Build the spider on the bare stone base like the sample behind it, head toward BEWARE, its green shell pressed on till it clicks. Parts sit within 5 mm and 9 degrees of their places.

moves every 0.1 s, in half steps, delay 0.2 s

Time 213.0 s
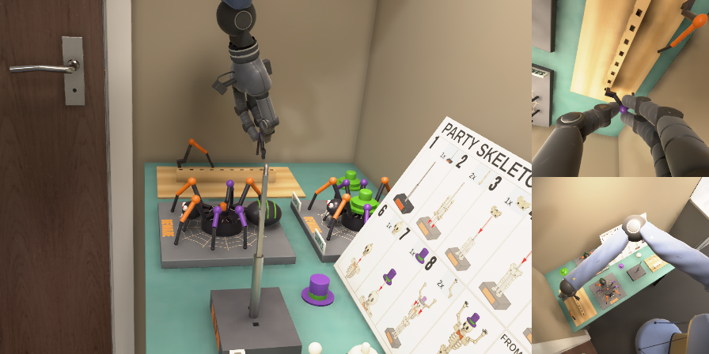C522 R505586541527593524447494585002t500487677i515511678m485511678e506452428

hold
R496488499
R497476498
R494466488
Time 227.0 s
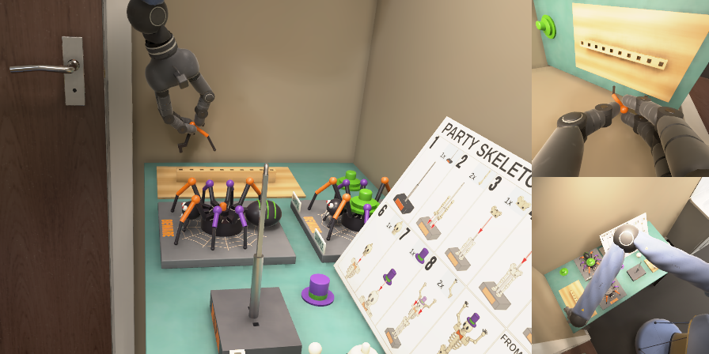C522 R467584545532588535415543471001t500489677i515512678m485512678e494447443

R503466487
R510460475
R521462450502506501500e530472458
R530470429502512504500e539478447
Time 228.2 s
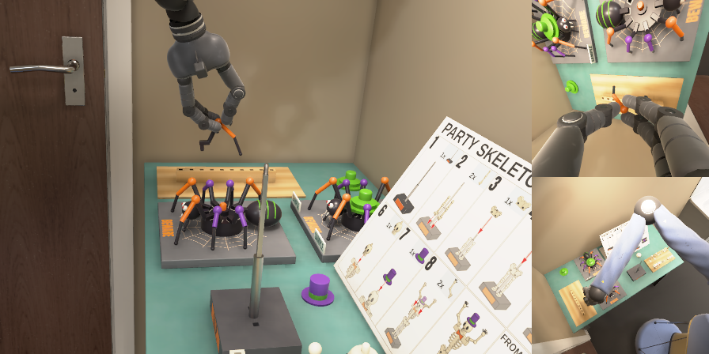C522 R485571508532591528406534497001t500489677i515512678m485512678e513437412

R541486412498524506500e530498419
R541486412498524506500e529498414
R539490411498524506500e527500414
R538492416499522504500e522504420
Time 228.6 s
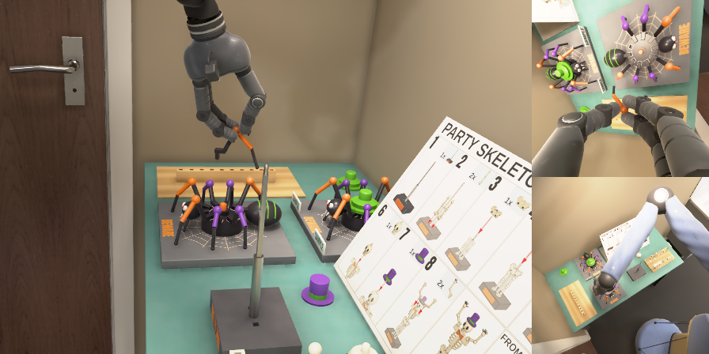C522 R494568487532592522405529514001t500489677i515512678m485512678e520435394

R533506425499520504500e519512426
R528522435498518503500e516522444
R519538454499514502500e514544463
R512548471499510502500e516568467
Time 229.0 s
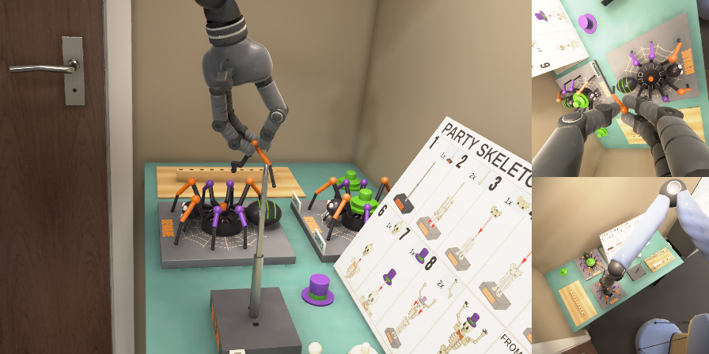C522 R503569469531594517408525530001t500489677i515512678m485512678e525435376

R505546487
R501540493500502500500
R497528498
R496520499
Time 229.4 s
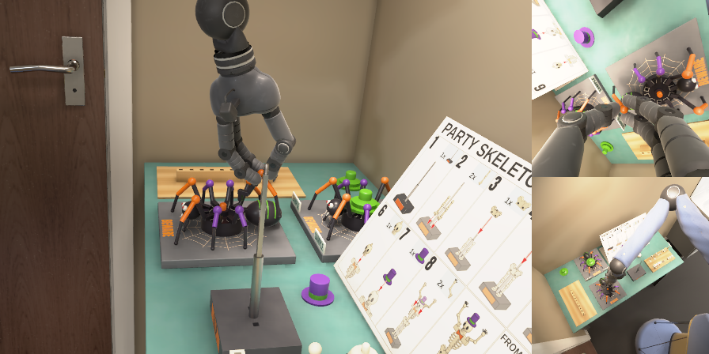C522 R506579464530594514409524535001t500489677i515512678m485512678e528445370

R497512500
R497508500
R496504499
R496502499
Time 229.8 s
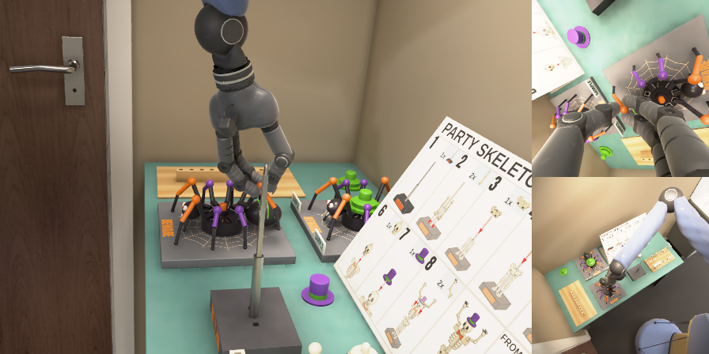C522 R506584463531594514410524535001t500489677i515512678m485512678e528449371

hold
R497498500
hold
hold
hold
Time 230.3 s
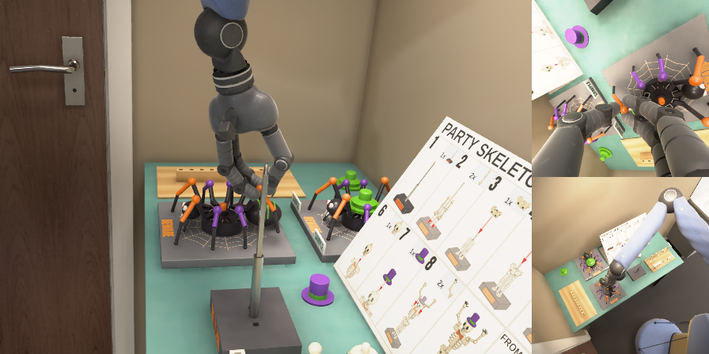C522 R506585463531594514410524535001t500489677i515512678m485512678e528450371

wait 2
R497500500
R497504500
R496504499
R496502499
R497502500
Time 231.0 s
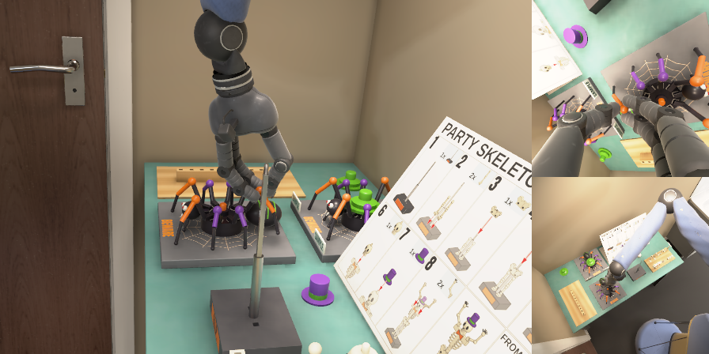C522 R506586463531594514410524535001t500489677i515512678m485512678e528451371

R497502500
R497502500
R497502500
hold
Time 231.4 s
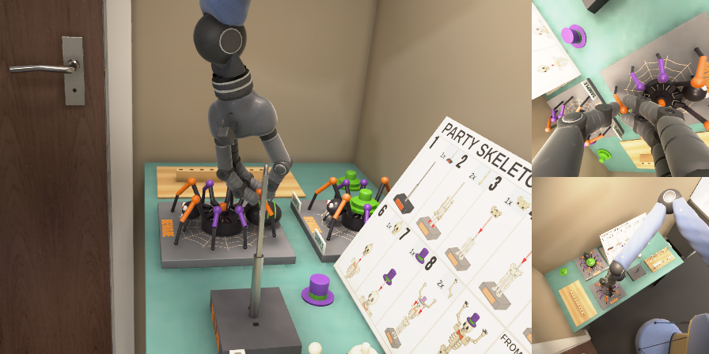C522 R506587464531594514410524535001t500489677i515512678m485512678e528451372

hold
hold
R496496499
R496494499
R497492500500500497500
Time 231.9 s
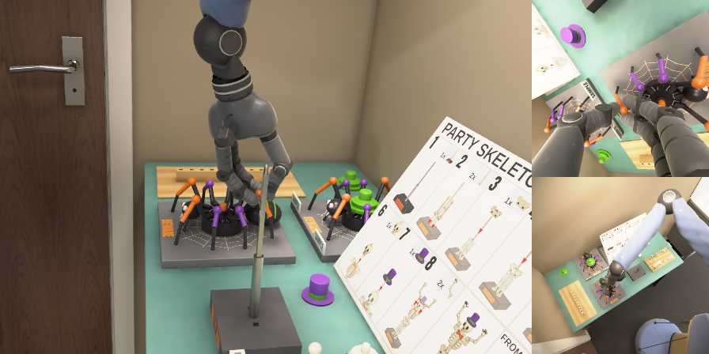C522 R506588464531594514410524535001t500489677i515512678m485512678e528452372

R497490500498500496500
R497492500497500495500
R497492500497500495500
R496492499495500496500
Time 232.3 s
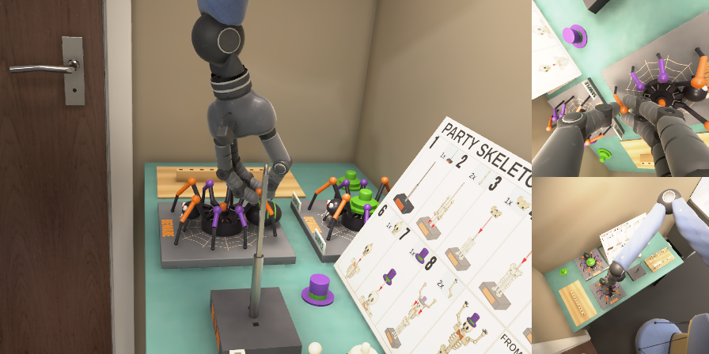C522 R506587464532594514410525535001t500489677i515512678m485512678e528451373

R496494499497500498500
R497494500
R497494500500500497500
R496496499
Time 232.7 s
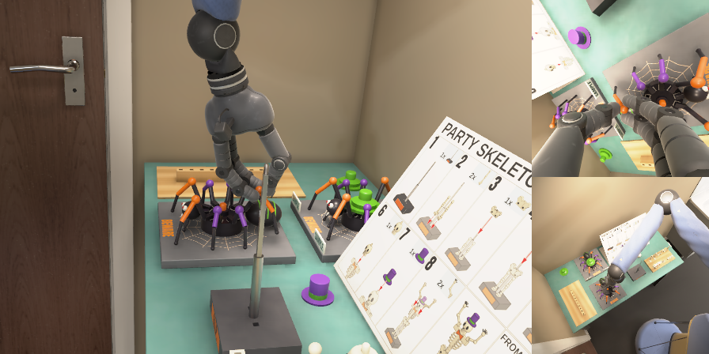C522 R505586464534593512411529534000t500489677i515512678m485512678e528450377

hold
hold
hold
hold
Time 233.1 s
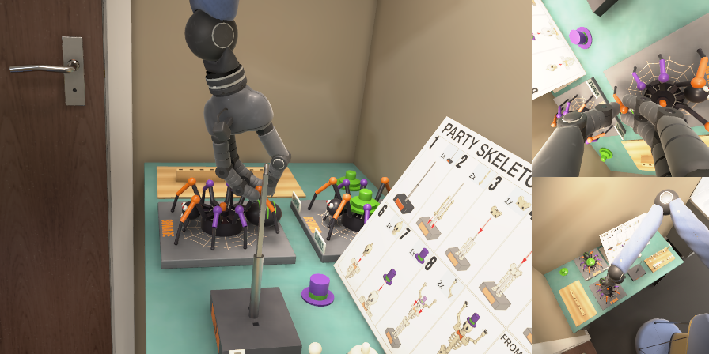C522 R505586463535593511411530534000t500489677i515512678m485512678e527450377

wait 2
R497498500
R498500499
R498502499
R497502500
R497502500e500500500
R497502500
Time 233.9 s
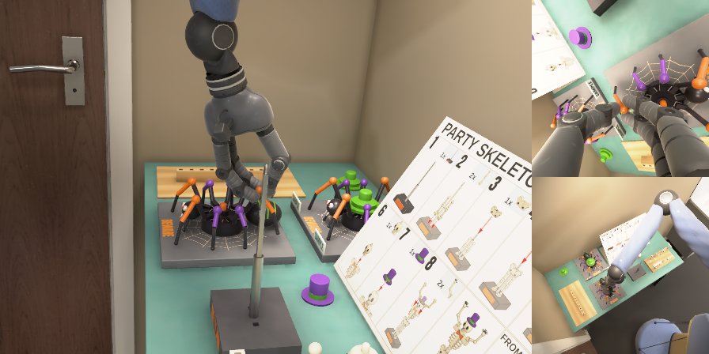C522 R505586463535593511411530534000t500489677i515512678m485512678e527450377

R496502499
R496502499
hold
hold
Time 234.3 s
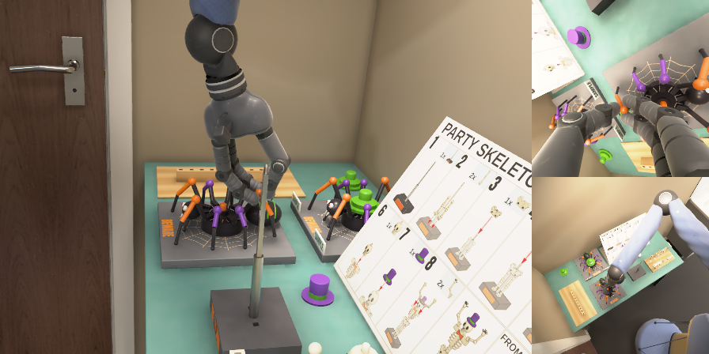C522 R505587463535593511411530534000t500489677i515512678m485511678e527450378

R497498500
hold
hold
R497496500
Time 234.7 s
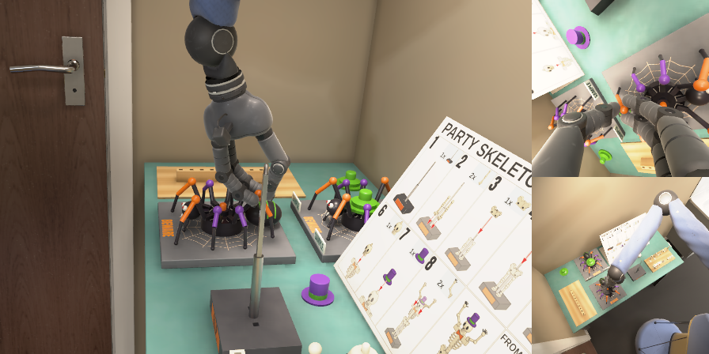C522 R505588463535593511411530534000t500489677i515512678m485511678e527450378

R497494500
R496492499498500499500
R496492499500502497500
R497492500499504494500
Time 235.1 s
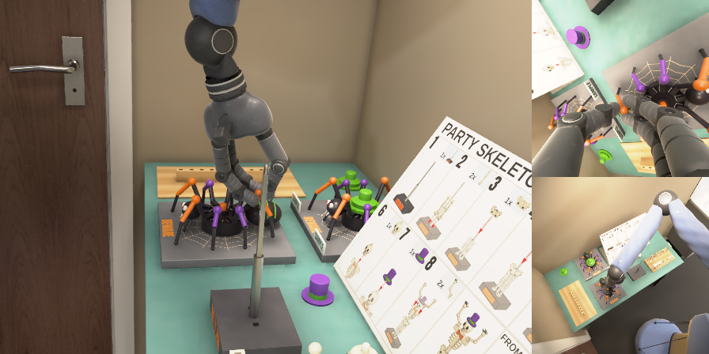C522 R505588464535593511411530534000t500489677i515512678m485512678e527450378

R497492500498504493500
R496492499499504494500
R496494499499504494500
R496496499499504494500
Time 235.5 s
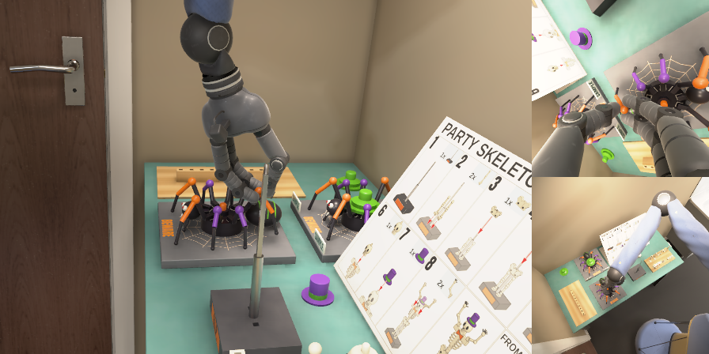C522 R505586464539592510413533536000t500489677i515512678m485512678e526450382

R496496499498504496500
R498494499
hold
hold
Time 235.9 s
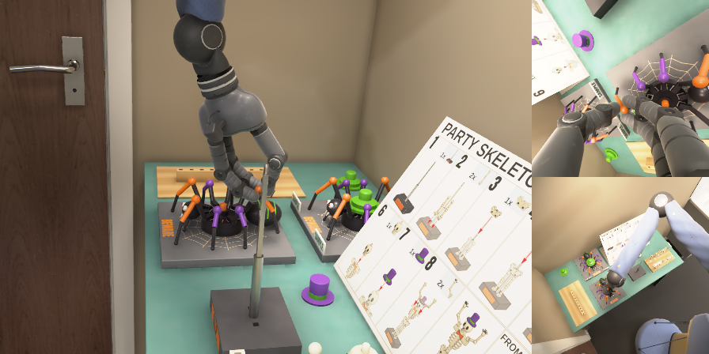C522 R505586463542590508415536538000t500489677i515512678m485512678e525449386

hold
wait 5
R496498499
R494500501501502498500
R494500501
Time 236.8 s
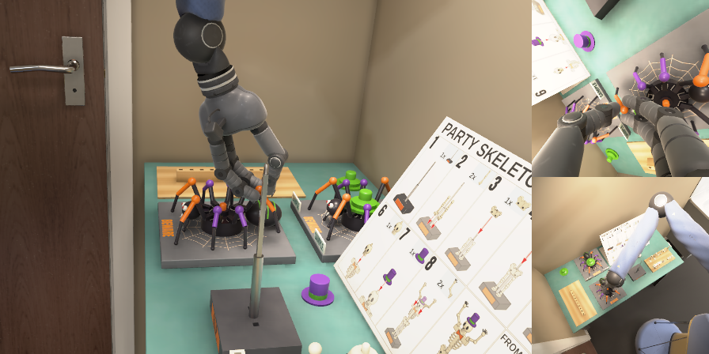C522 R505586463542590508415536538000t500489677i515512678m485512678e525449386

R497502500
R498502499
R498502499
R496502499
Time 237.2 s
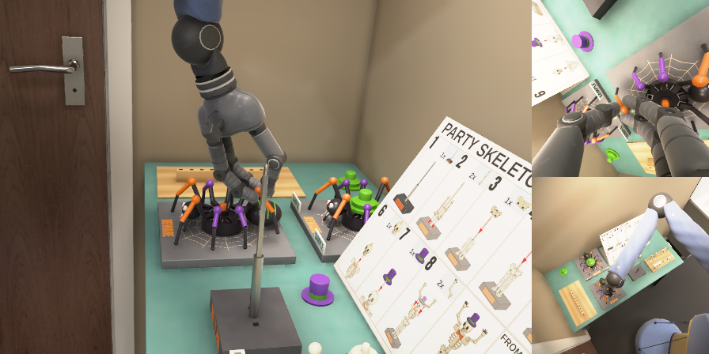C522 R505587464543590508416536539000t500489677i515512678m485512678e525450387

R494502501
hold
hold
hold
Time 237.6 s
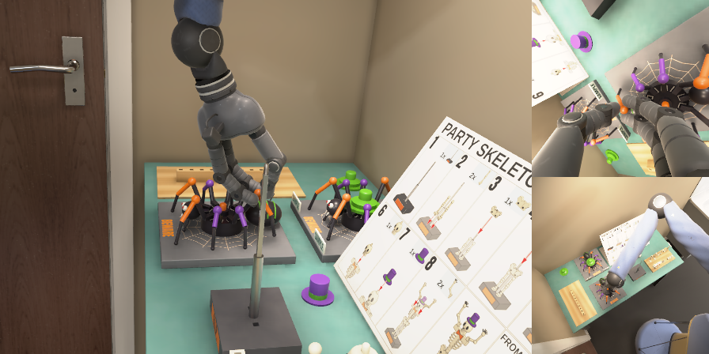C522 R505588463543590508416536539000t500489677i515512678m485511678e525450387

R498496499
R498494499
R497492500497500500500
R497492500496500499500
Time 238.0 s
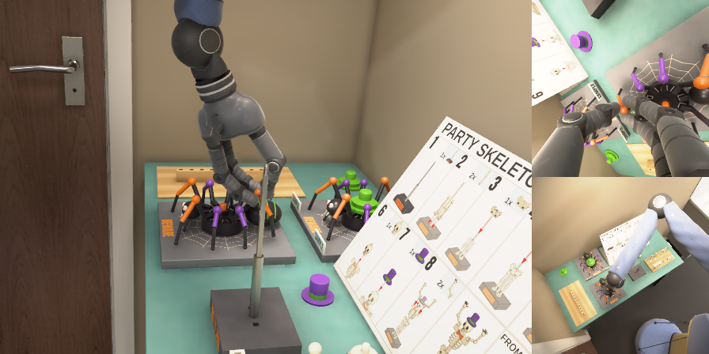C522 R505587463543590508416536539000t500489677i515512678m485511678e525451387

R496492502494498498500
R497492500491498498500
R497492500493500499500
R497494500496500499500
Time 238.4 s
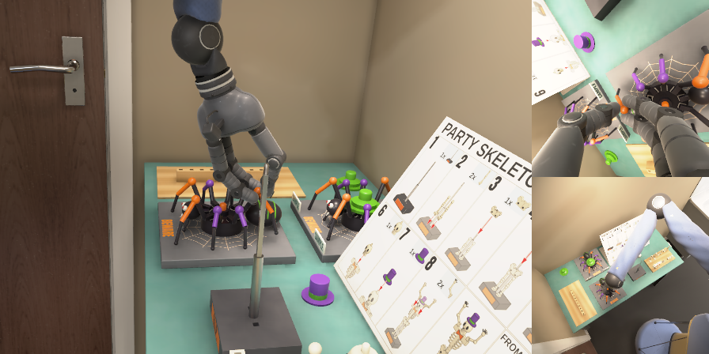C522 R505586464543590505415538537000t500489677i515512678m485511678e524450389

R497494500496500499500
hold
R497496500
hold
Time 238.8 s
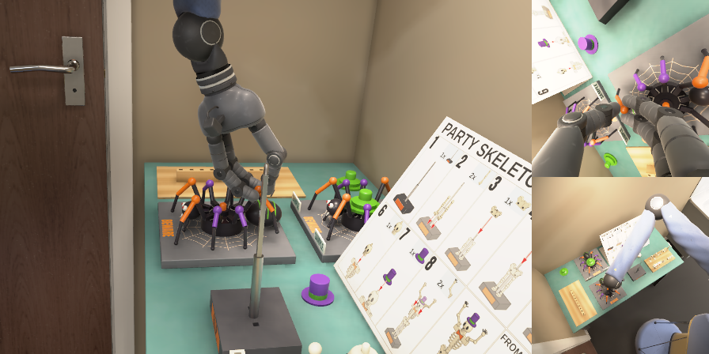C522 R505586464543590501415540536000t500489677i515512678m485511678e523449392

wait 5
R498498499
R498500499
R497502500
R497502500
R497502500
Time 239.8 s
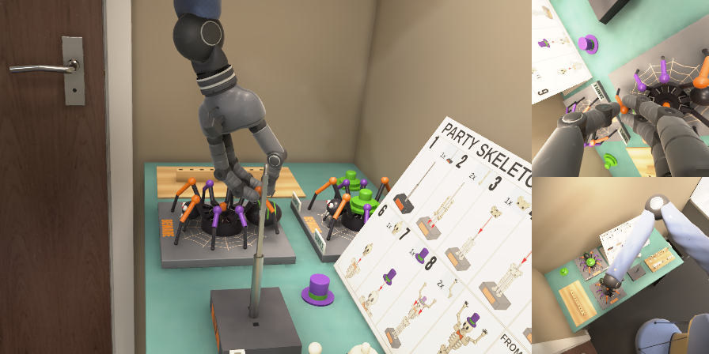C522 R505586464543590501415540536000t500489677i515512678m485511678e523449392

R497502498
R496502499
R496502499
hold
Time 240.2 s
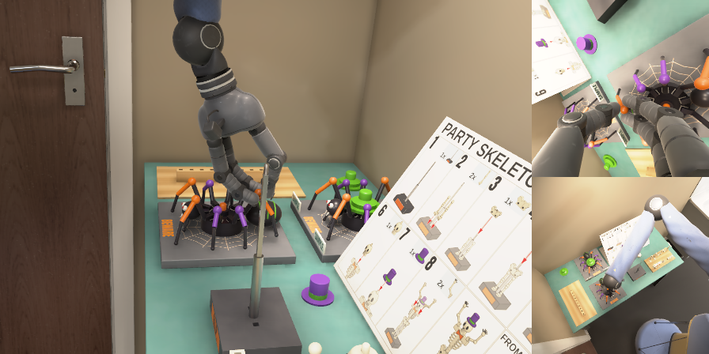C522 R505587464543590501416540536000t500489677i515512678m485511678e523450392

hold
hold
R497500500
R497504500
R496506499
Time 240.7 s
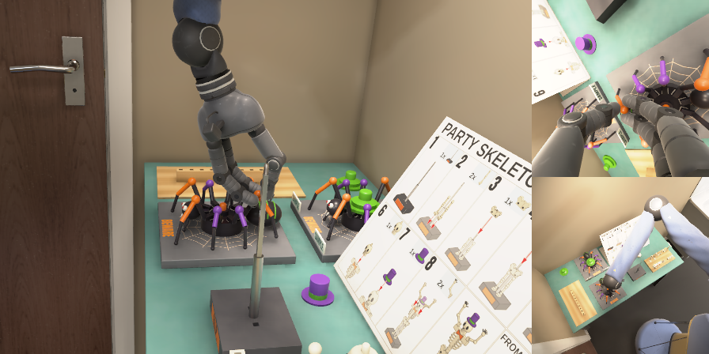C522 R505588464543590501416540536000t500489677i515512678m485511678e523450393

R496506499e500502500
R497504500
R497502500
hold
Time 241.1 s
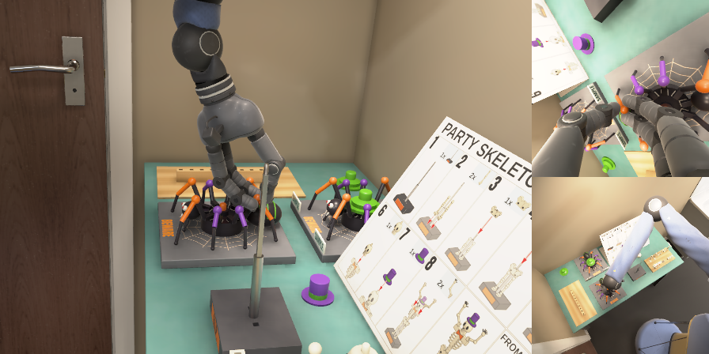C522 R505590464543590501416540536000t500489677i515512678m485511678e523451393

R496500499
hold
hold
R497496500
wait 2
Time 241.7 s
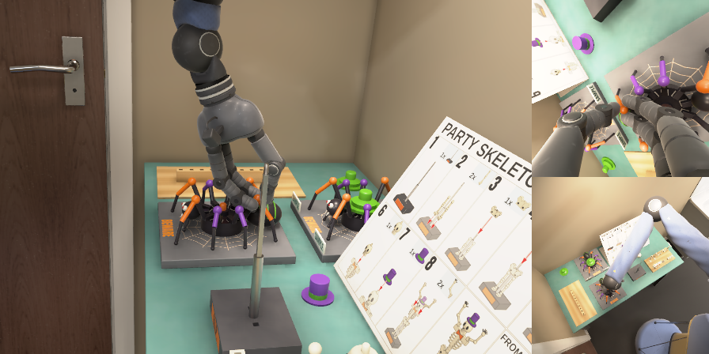C522 R505590464543590501416540536000t500489677i515511678m485511678e523451394

hold
Rt500502499i500499499
Rt500498500i500503500m500503500
Rt500491500i500508500m500508500
Rt500489500i500509500m500510500
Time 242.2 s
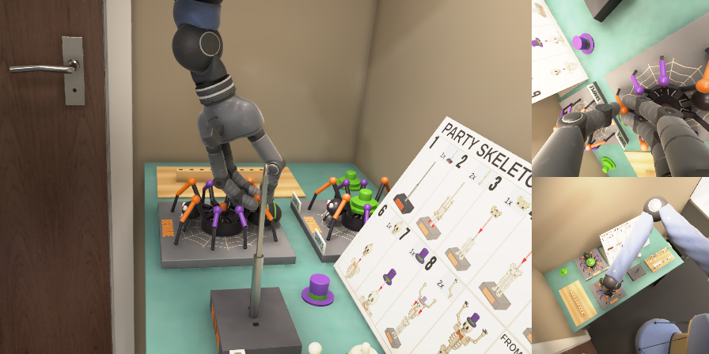C522 R505590464543590501416540536000t500489677i515512678m485511678e523451394

Ri500509500m500509500
Ri500505500m500505500
Ri500502500m500502500
hold
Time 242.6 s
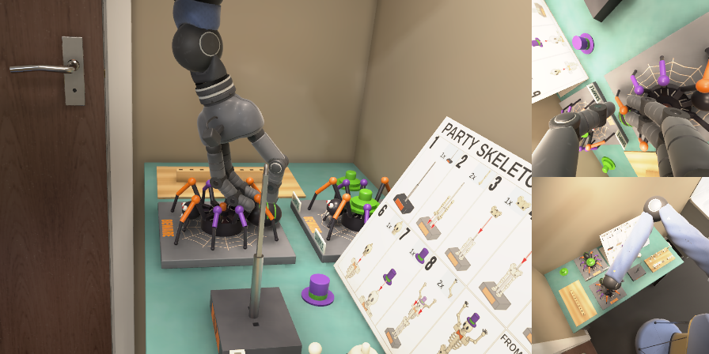C522 R505590464543590501416540536019t500479677i515520678m485520678e523451394

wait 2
R496494499
R493488499
R488476499
R484464498
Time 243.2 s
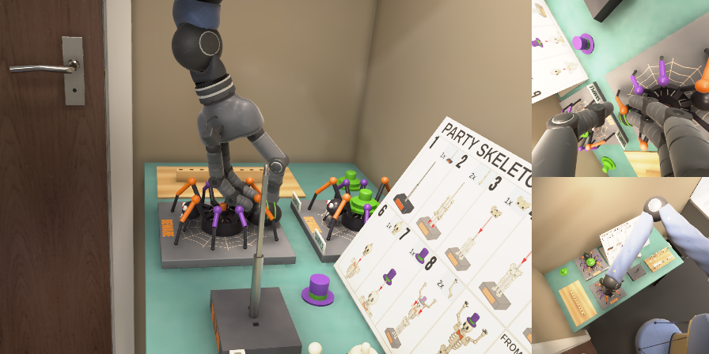C522 R505589464543590501415540536022t500477677i515522678m485522678e523451394

R484462500
R487472500
R492482501
hold
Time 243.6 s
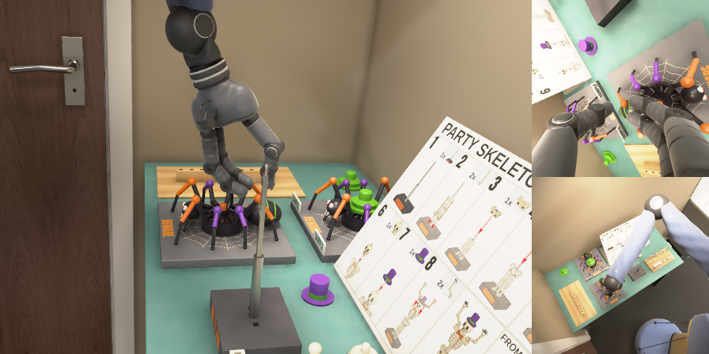C522 R502583464543590502415540536022t500477677i515522678m485522678e523447393

hold
hold
hold
R496488502t500496500i500504500m500504500
R498482509
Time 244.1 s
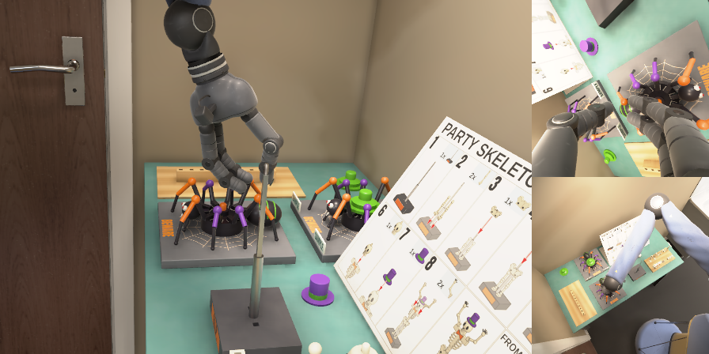C522 R502582464543590501415540536022t500477677i515522678m485522678e523446394

R511486529t500496500i500503500
R526494548502502501500e496498512
R542500563505512504500
R553502575511522506500
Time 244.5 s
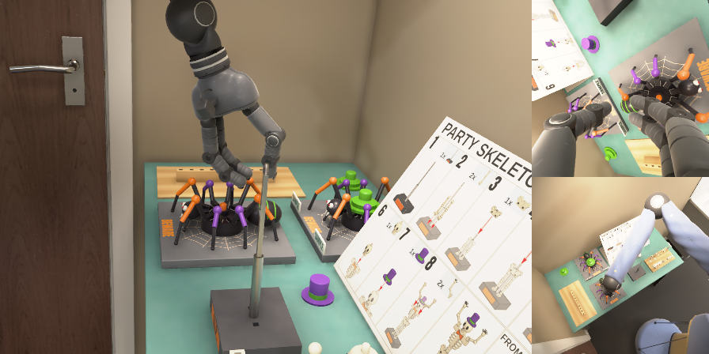C522 R503580467543590501415540536029t500474677i515525678m485525678e522445395

R558506578514526508500
R558506576514530511500e497522513
R556506577514532511500
R555504579515532510500
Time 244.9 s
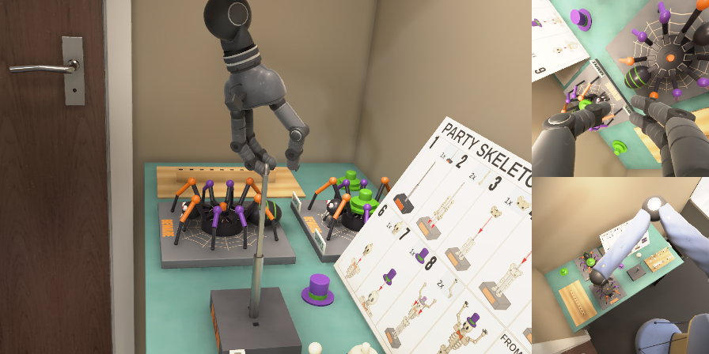C522 R514581483539592501420533550030t500473677i515525678m485526678e521448398

R556506577514532511500
R558506576513534510500e486534537
R556506577513534510500e480532548
R556508577511532509500
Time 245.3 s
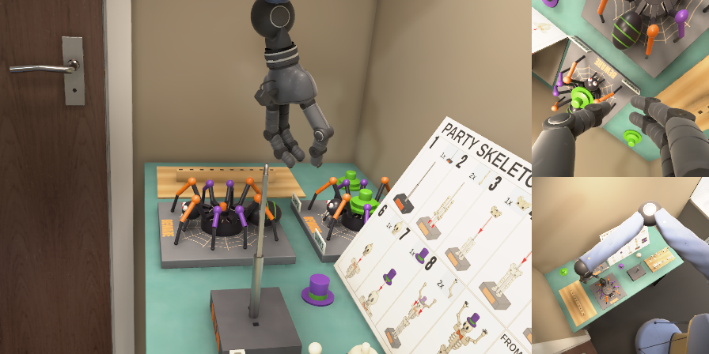C522 R527583500530595501433521571030t500473677i515525678m485526678e519453403

R556506577510534510500
R556506577510534510500
R556506577510534510500
R553510572508532509500e437538593
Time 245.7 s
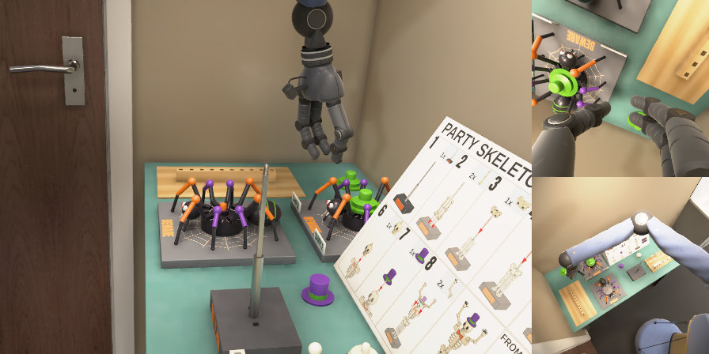C522 R540585517522598501452510587030t500473677i515525678m485526678e514460416

R546514561506526505500e430536600
R540514556505518504500e416546602
R531520542503512502500e411558598
R521524532501506498500e405566589
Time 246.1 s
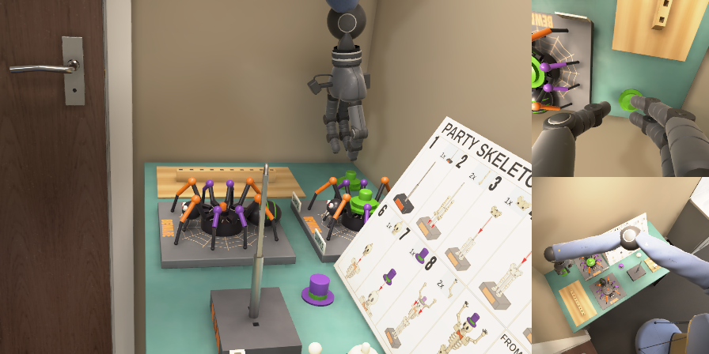C522 R553588533515599502474502596030t500473677i515525678m485526678e502468434

R511522519
R502518507
R498514499
R494512495
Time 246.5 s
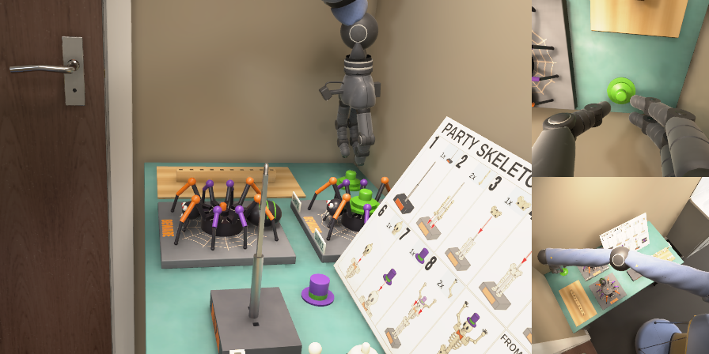C522 R558593541513599502479501598030t500473677i515525678m485526678e485478451

R493506492
R492504494
hold
hold
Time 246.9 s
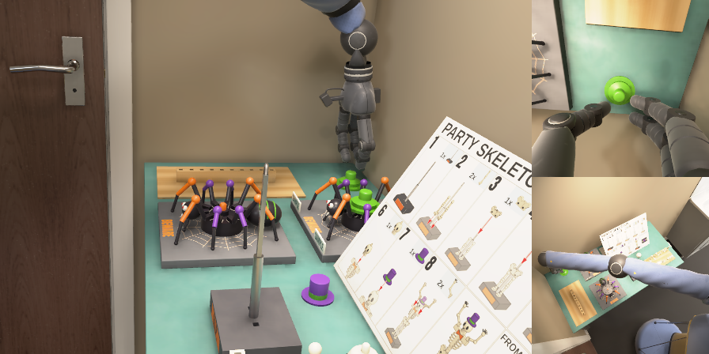C522 R559596542513599502479500598030t500473677i515525678m485526678e480483454

hold
hold
hold
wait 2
R490498487
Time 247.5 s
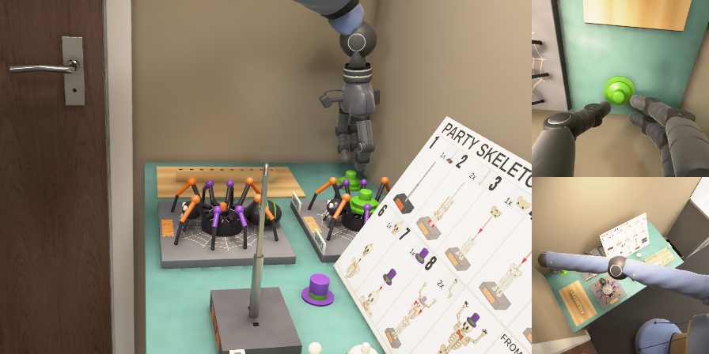C522 R559597542514599502479501598030t500473677i515525678m485526678e479484455

R485502483
R485510480
R485516480502502501500
R488518486
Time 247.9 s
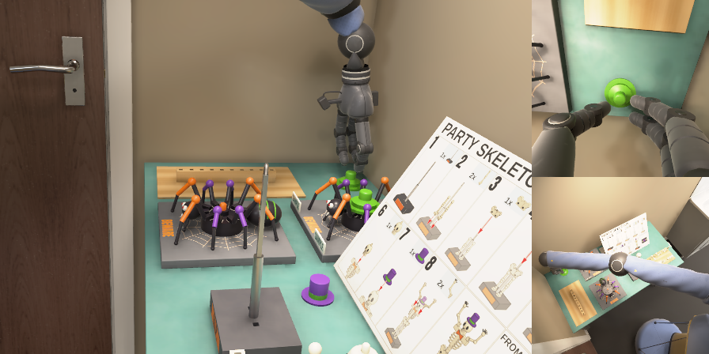C522 R558598541514599502479501598030t500473677i515525678m485526678e483483453

R492516491
R491512495
R492504494
hold
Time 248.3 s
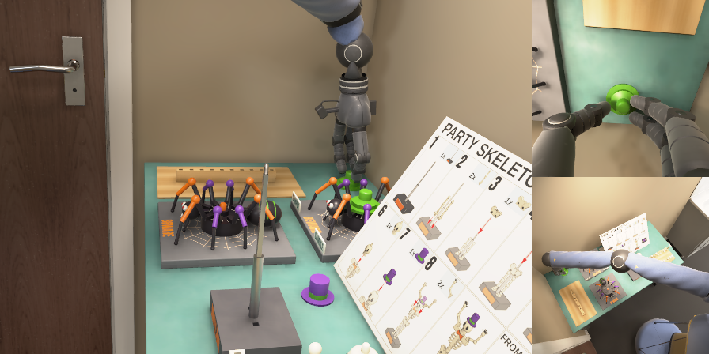C522 R557603540513599503480500598030t500473677i515525678m485526678e486483450

R496496492
hold
hold
hold
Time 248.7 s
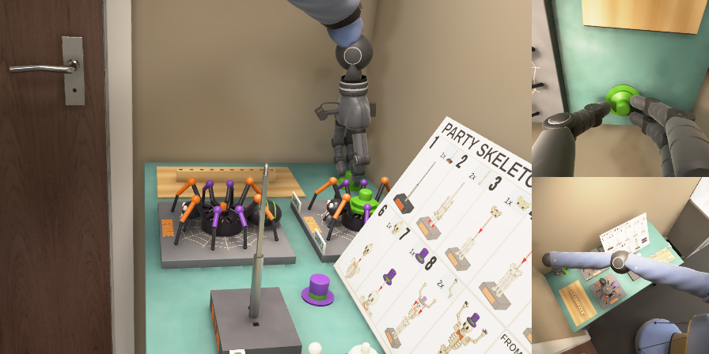C522 R557604540513599503480500598030t500473677i515525678m485526678e485484450

hold
R492496491
R491494488
R491494488
hold
